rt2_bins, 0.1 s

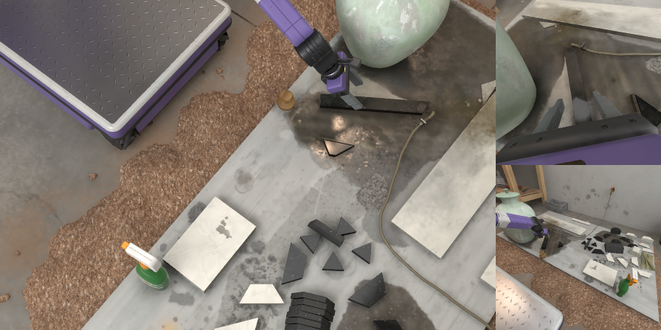R 803 282 109, 47 31 -83, 55 -84 0, 66. Camera 1117 -647 1731, -24 32 -92, 79 61 0

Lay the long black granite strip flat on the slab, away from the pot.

0 133 131 121 131 126 128 102
